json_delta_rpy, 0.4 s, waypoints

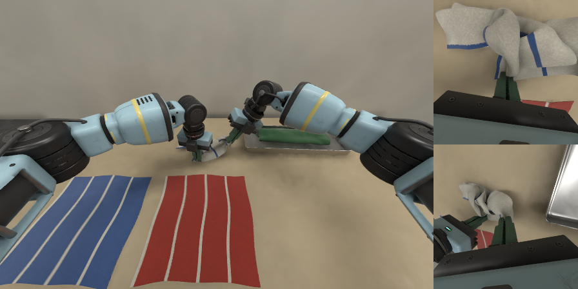R 625 -54 920, 0 48 -88, 20 -86 -47, 2. L 584 73 864, 1 0 -100, -25 -97 0, 3. Base. Head 0 43. Camera 206 0 1287, 73 0 -68, 0 -100 0

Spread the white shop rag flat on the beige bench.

{"right": {"position": {"x": -10.5, "y": -11.9, "z": 30.4}, "rotation": {"roll": -7.9, "pitch": 1.2, "yaw": -3.5}, "grip": 0.00}, "left": {"position": {"x": -0.6, "y": 6.8, "z": 52.7}, "rotation": {"roll": -0.3, "pitch": 0.5, "yaw": 7.1}, "grip": 0.05}, "base": {"forward": 0.2, "left": 0.0, "turn_left": 0.0}, "head": {"pan": 0.0, "tilt": 0.2}}
